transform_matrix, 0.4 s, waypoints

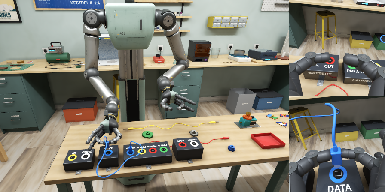R 669 -150 121, 98 -6 -20, -6 -100 1, 11, tips 0 -17 128, 23 77 145, 0 12 131, -23 77 146. L 557 192 212, 98 1 -20, 2 -100 1, 20, tips 0 20 129, 23 -103 129, 0 -18 130, -23 -103 129. Base. Camera 1262 -48 631, -90 11 -43, 12 99 0
right matrix: 0.199 -0.057 0.978 0.669 -0.005 -0.998 -0.057 -0.150 0.980 0.007 -0.199 0.121; gripper: 0.011; thumb: 0.000 -0.017 0.128; index: 0.023 0.077 0.145; middle: 0.000 0.012 0.131; ring: -0.023 0.077 0.146
left matrix: 0.196 0.016 0.980 0.557 0.011 -1.000 0.015 0.192 0.980 0.008 -0.197 0.212; gripper: 0.020; thumb: 0.000 0.020 0.129; index: 0.023 -0.103 0.129; middle: 0.000 -0.018 0.130; ring: -0.023 -0.103 0.129
base: 0.000 0.000 0.000

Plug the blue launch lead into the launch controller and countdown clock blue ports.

right matrix: 0.207 -0.057 0.977 0.666 0.000 -0.998 -0.058 -0.150 0.978 0.012 -0.206 0.105; gripper: 0.000; thumb: 0.000 -0.008 0.123; middle: 0.000 -0.003 0.122
left matrix: 0.196 0.016 0.980 0.557 0.011 -1.000 0.015 0.192 0.981 0.008 -0.196 0.212; thumb: 0.000 0.019 0.130; index: 0.023 -0.102 0.130; middle: 0.000 -0.017 0.130; ring: -0.023 -0.102 0.129
